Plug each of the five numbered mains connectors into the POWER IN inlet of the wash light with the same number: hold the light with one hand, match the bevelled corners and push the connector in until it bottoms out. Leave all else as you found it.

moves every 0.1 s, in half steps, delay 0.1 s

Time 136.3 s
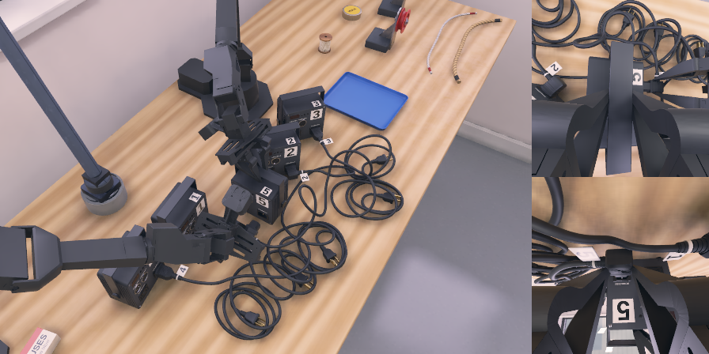C551 R493727392539567563416497555026 L499707412533588466447488416018

R512484510506498493500 L504518509504498500500
R517484517511496489500 L496526512507498502500
R520486525511496489500 L496536517510498505500
R519484527508496493500 L496548523515496505500
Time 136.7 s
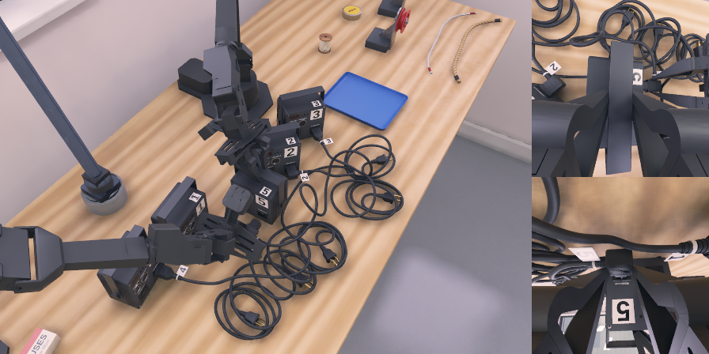C551 R493727393539565565415498553026 L498707412533588466447488416018

R515482522 L495560527519496506500
L494568530522496507500
L492568531
R507480508 L492570531
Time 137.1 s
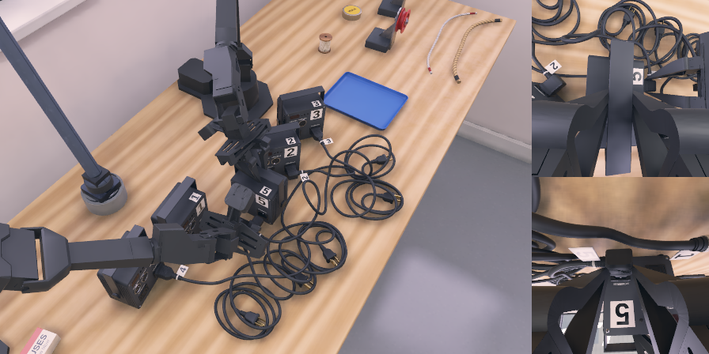C551 R494728396539564567415498552026 L498708412532589467448487416018

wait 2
R512478508502502495500
R516476513 L492568531
R517476517
R504466500502500495500 L500486496496500500500
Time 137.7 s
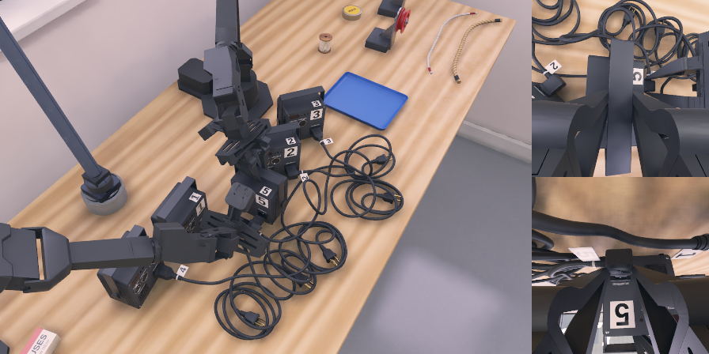C551 R495728396539563567415498552026 L498708412532589467448487416018

hold
hold
hold
hold
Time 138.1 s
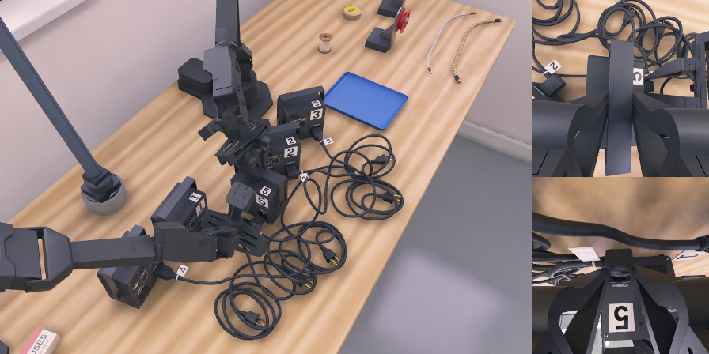C551 R495728397539564567415498552026 L498708412532588467447487416018

R506444493505502492500
R509432490507504489500
R509428490506504487500
hold
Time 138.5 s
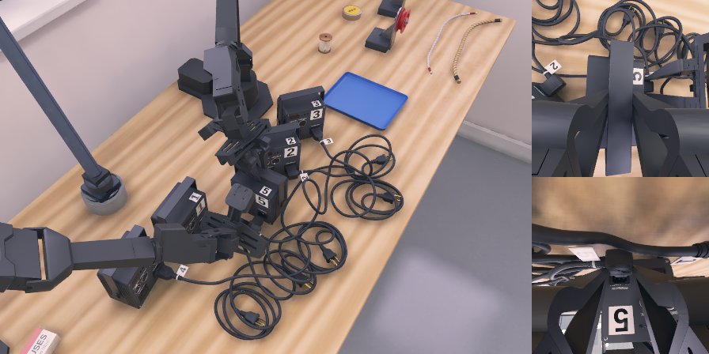C551 R494729396538564567414497552026 L498708412532588467447487416018

hold
hold
R514450503505502490500
R519464510503502492500
R519468512
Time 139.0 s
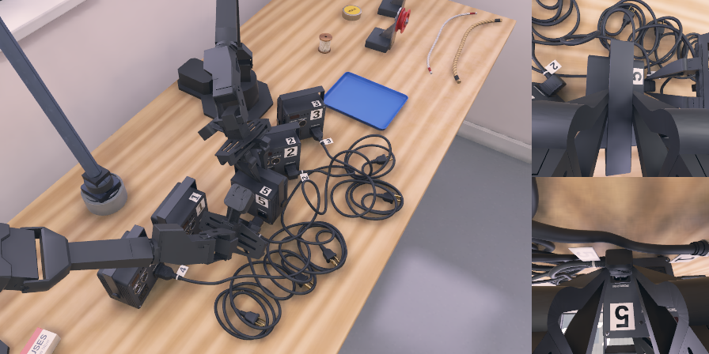C551 R494728396540563567415498552026 L498708412532588467447487416018

hold
hold
hold
R506460504502502493500
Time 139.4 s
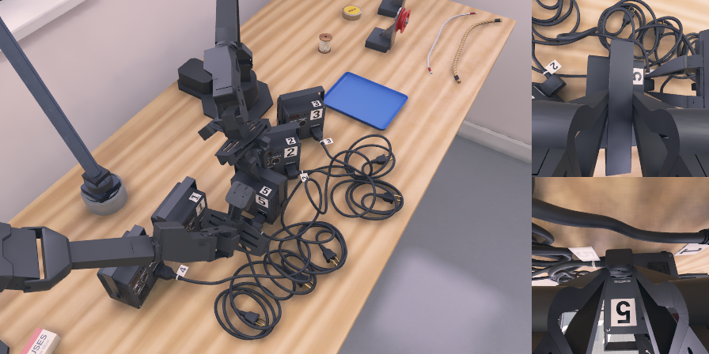C551 R496727396540562567415499553026 L498708412532588467447488416018

R503444503503504490500
R501440504
R501438502
hold
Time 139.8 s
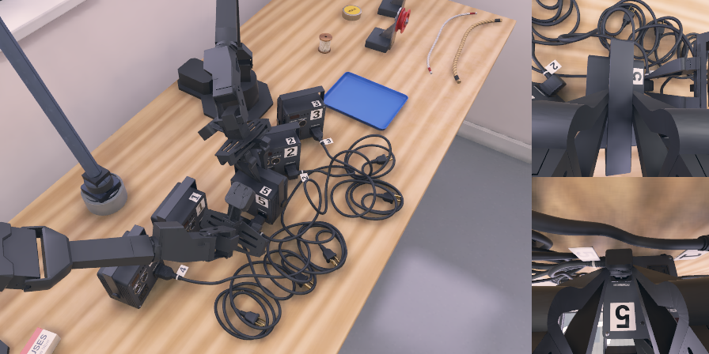C551 R495728397541563566415499553026 L498708412532588467447488416018

hold
R514420508502506489500
R519416510500510489500
R518438514499510492500
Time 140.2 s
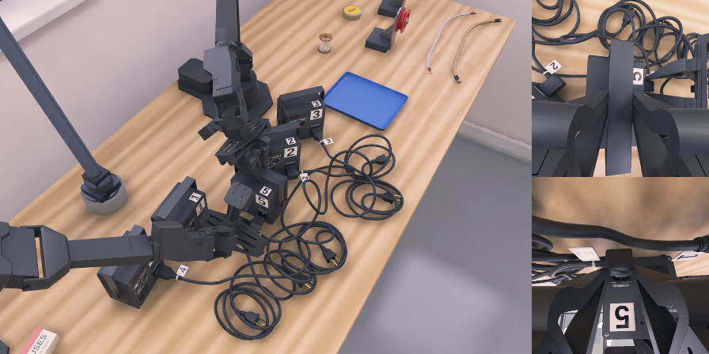C551 R495728396541564565416498555026 L498708412532588467447488416018

R520462518498506494500
R515470518
R515478518500500496500
R513484518
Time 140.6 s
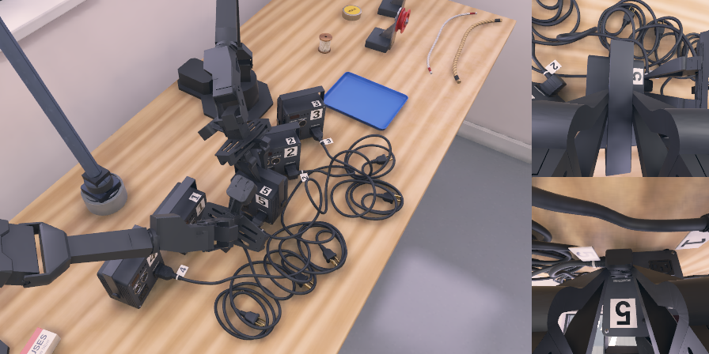C551 R496727398543566562418500558026 L498708412533588467447488416018

R512480521
R508478522
R506476521
hold
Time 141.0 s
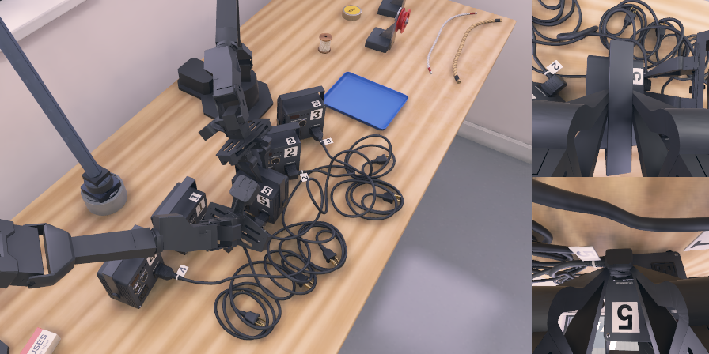C551 R497728398543567561418500558026 L499708412533588467448487415018

hold
R498454505505496492500
R493436492507494489500
R491430488
hold
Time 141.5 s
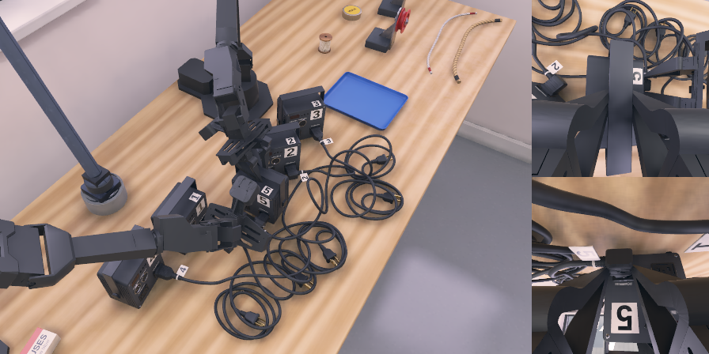C551 R497728398542566562417500556026 L499708412533588467448488415018

hold
hold
hold
R508454505503500492500
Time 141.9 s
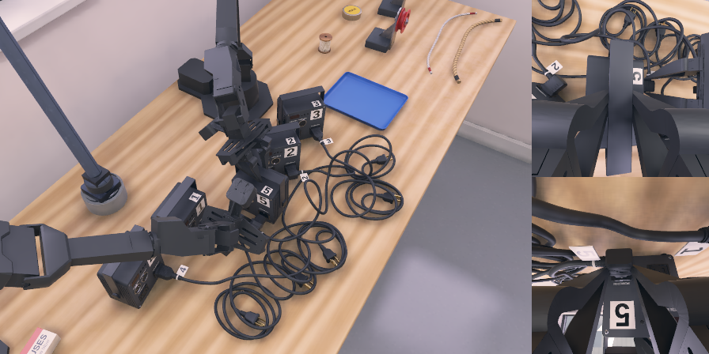C551 R496728396541566563417500555026 L499708412533588467448488415018

R511474511500500496500
R513478517
R514480520
R512484521
R513482518
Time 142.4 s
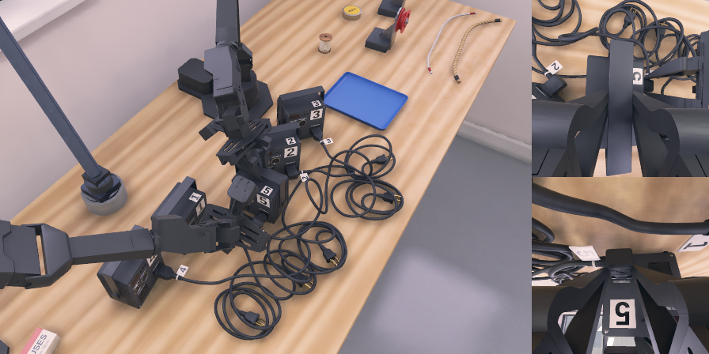C551 R496727398542566562417500556026 L499708412533588467448488415018

R513480518
R513478518
hold
hold
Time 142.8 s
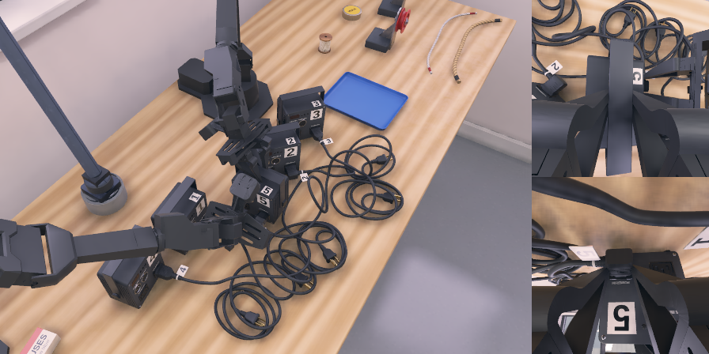C551 R497728400542566562417500556026 L499708412533588467448488415018

hold
R495476549506496498500 L480528503507502506500
R486476582510494498500 L467560510515500511500
R482476588 L464568513517502511500
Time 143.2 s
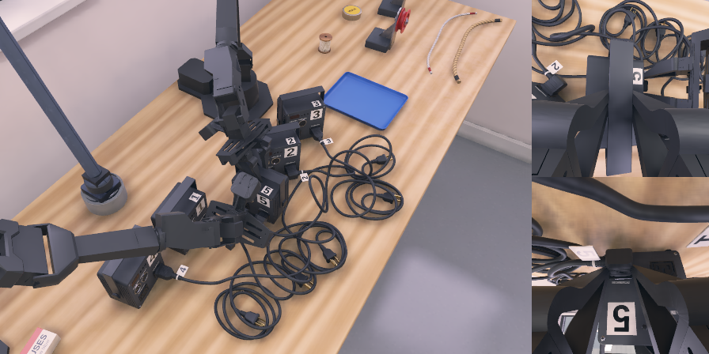C551 R498728400541567562417500555026 L499708412533588467448487415018

R478476583 L464570512517502511500
hold
hold
R505462502504500494500 L500486496496500500500
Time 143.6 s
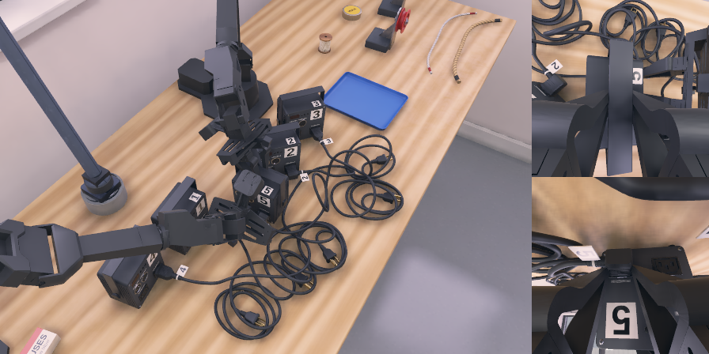C551 R499728402542566562417499556026 L499708412533589467449487415018

hold
hold
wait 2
R506468498502502495500
R508472493500502496500
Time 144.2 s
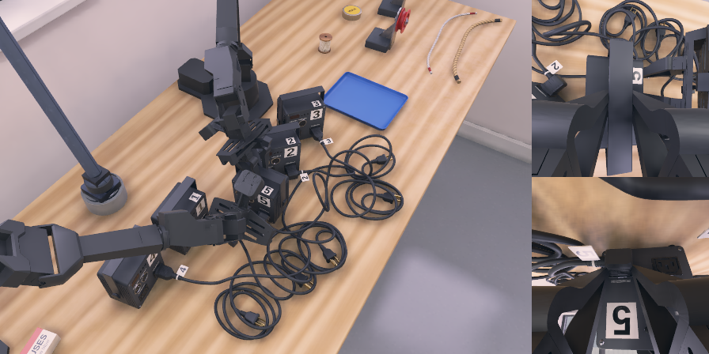C551 R499728402542566563417499556026 L499708412533588467448487415018

R508474488 L501486497
R508476486
hold
hold
R508476486499502496518
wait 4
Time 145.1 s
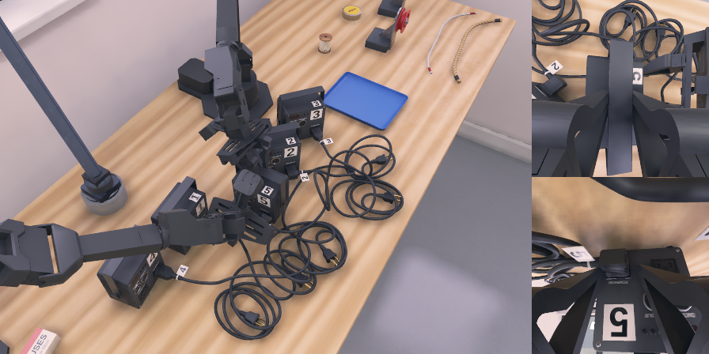C551 R499728402541566562417500556043 L499708412533588467449487415018

hold
R500434478501502497522 L502474495494498500500
R485398471499500498500 L503462490491498499500
R467386440493500505500 L503448490489498498500
R455386408485502512500 L503438490487500499500
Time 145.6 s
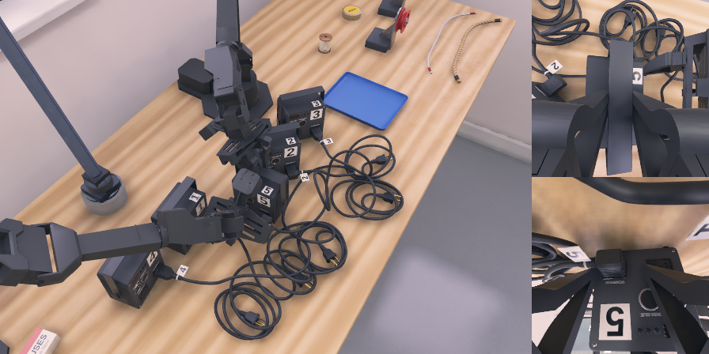C551 R497727402539568562416498555057 L499708412533589467449487415018

R442408385479502519500 L502426489
R428434377475502524500 L500414487
R420452374474506527500 L498402490482498498500
R418460373472512528500 L492398497482494498500
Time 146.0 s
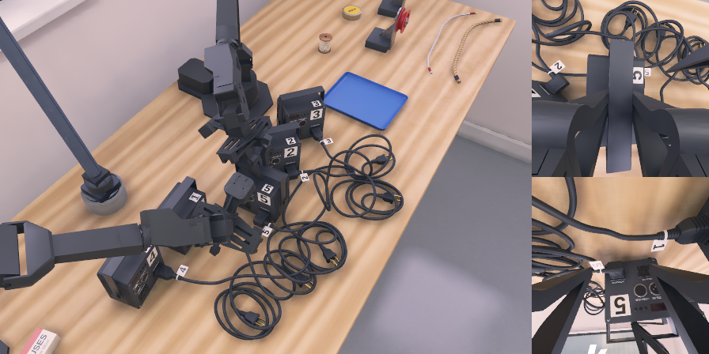C551 R488721387530579554417493556066 L499706412533589468450488415018

R419448375474520527500 L478402504485488499500
R421432380476528522500 L464414512487480499500
R433404395483538513500 L447440518490468497500
R446382413490546502500 L435464520492458497500
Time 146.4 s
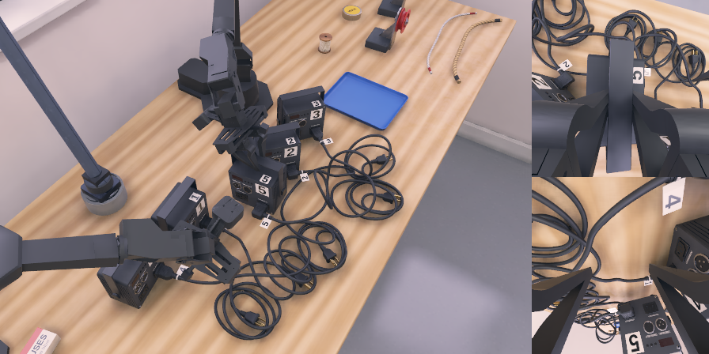C551 R475721368517591538425487564066 L497699414535589470455488411018

R461362429496552491500 L424472520492448497500
R469356439498554484500 L422478519493440498500
R465364436498552484500 L425486528494434500500
R459378430496550484500 L433488543494432500500
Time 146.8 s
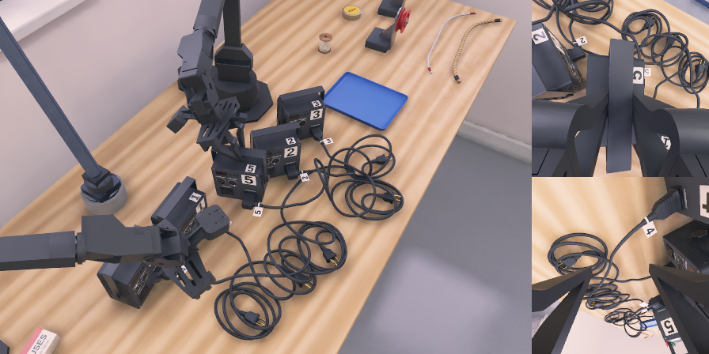C551 R469710357521593529442488581066 L488697418541589478477487403018

R450400423496546489500 L448490549494430500500
R446416418494544489500 L465488548496430500500
R446430420493540492500 L485482527496428500500
R450436425493538492500 L498480507494428500500
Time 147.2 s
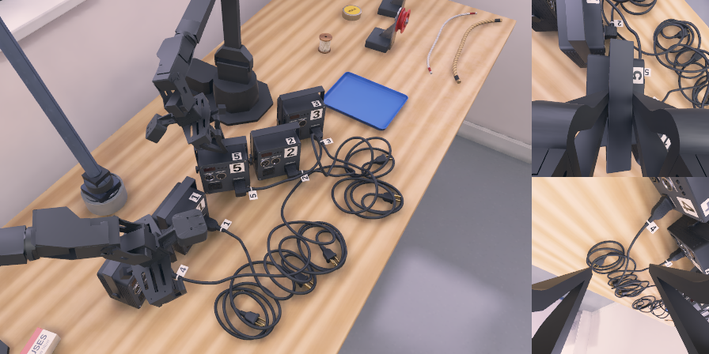C551 R462696346532593518468493595066 L478698426546589497520486403018

R455438432494536489500 L505488490494432502500
R457438437495534487500 L505500485496440501500
R465438447498530484500 L497522493498456501500
R474440459500526483500 L488536502500472500500
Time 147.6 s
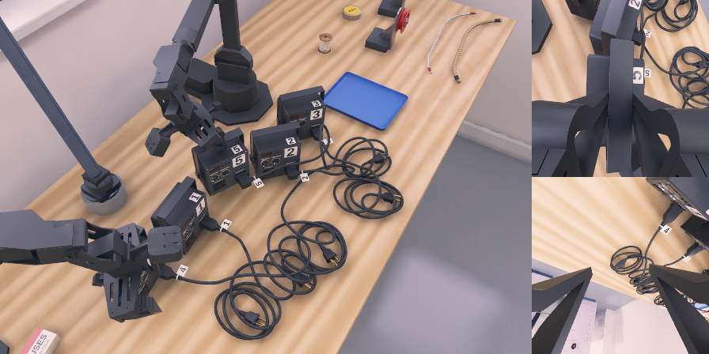C551 R456691335536593507488497599066 L477698427544589514554486417018

R483450472 L485530506
L489518506498494501500
R492470490501504491500
hold
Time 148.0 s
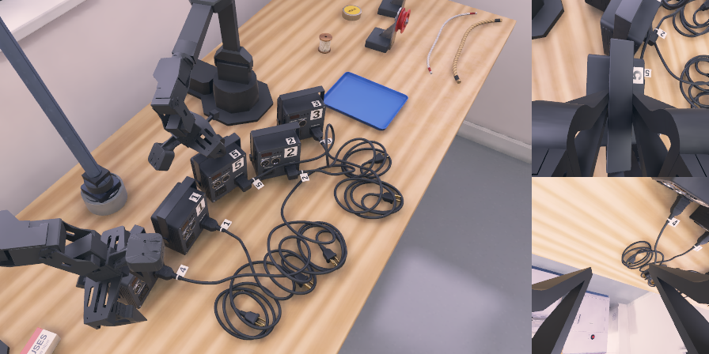C551 R453686330540592503499498600066 L476704428542588520563487424018

hold
L502512499
L504526499
L504526499497500499500
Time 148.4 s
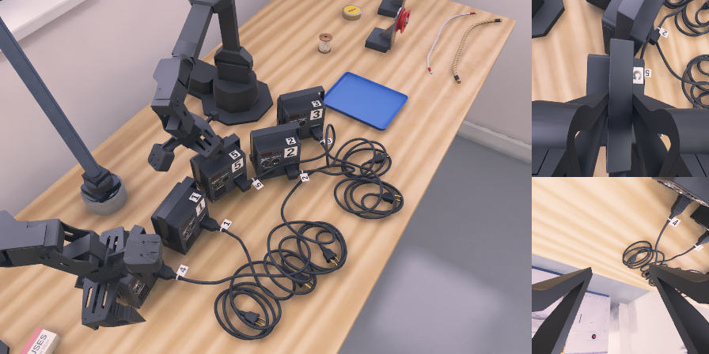C551 R453686330540592502499498600066 L476705428542589520563487424018

L504516499
hold
hold
hold
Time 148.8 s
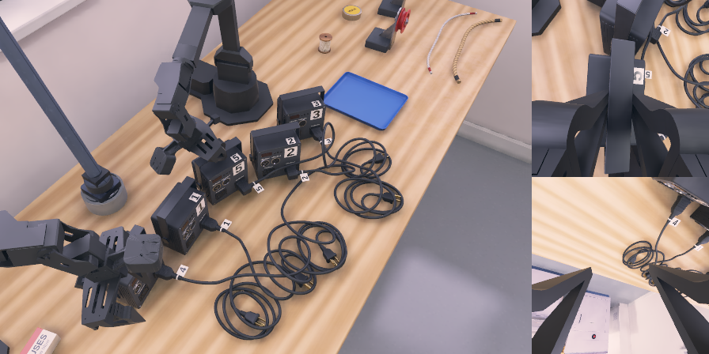C551 R453686330540592502499498600066 L476707428543588520563486423018

L497504499498498501528
L497500499
L497486497494500502500
L497470497491500504500
L498464494
L496462495
L498462494
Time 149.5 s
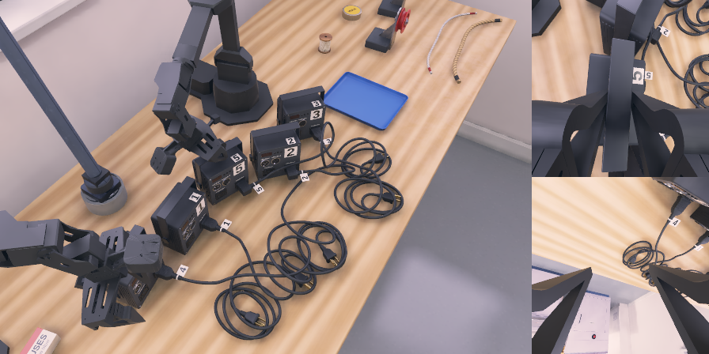C551 R453686330540592502499498600066 L477707428543588520563486423020

hold
hold
hold
hold
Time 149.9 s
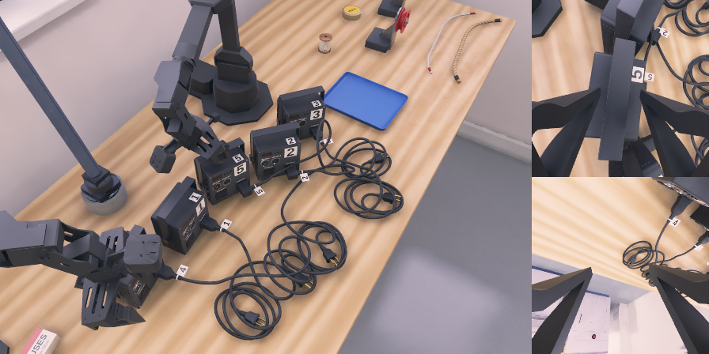C551 R453686330540592502499498600066 L476706428543588520563487423046

hold
R497474497
L496460495491500504509
L492442495
L490420508496500512500
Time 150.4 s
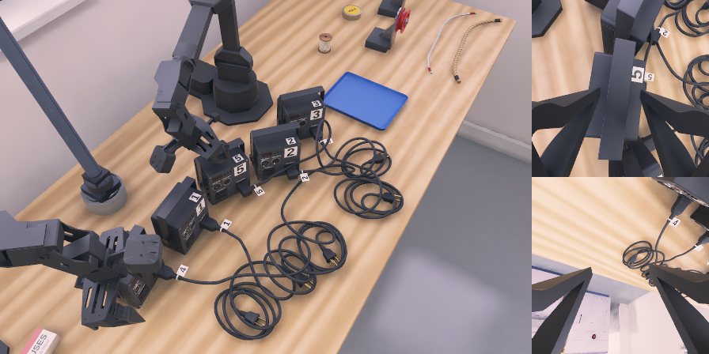C551 R453686330540592502499498600066 L476706428543588520563487423047

L494404530502502523500
L514410555507508536500
L546434570506514549500
L577458569498522552500
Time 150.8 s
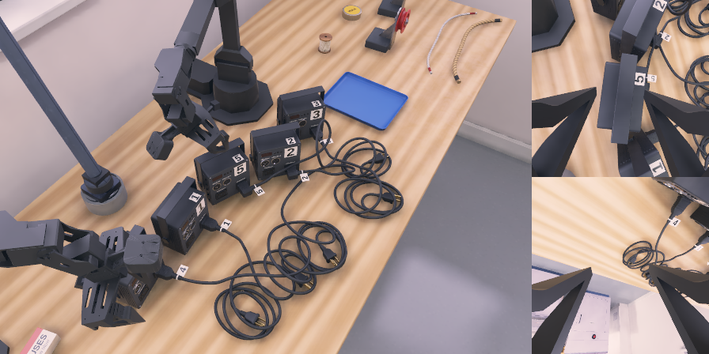C551 R453686330540592502499498600066 L476698432536590524562496422055

L604474555488526547500
L611480539476526539500
L605484535470526535500
L594486535469524527500
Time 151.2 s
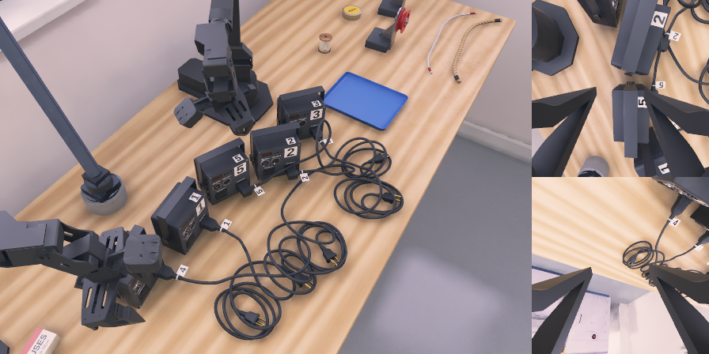C551 R453686330540592502499498600066 L489694440514597520549511413055

L585482532468522518500
L569488525472516511500
L549504518476510505500
L530514512
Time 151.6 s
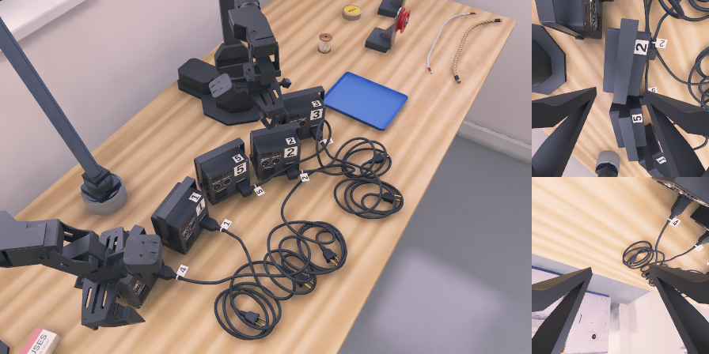C551 R453686330540592502499498600066 L502694445503600506535505407055

L515510507487502500500
hold
hold
hold
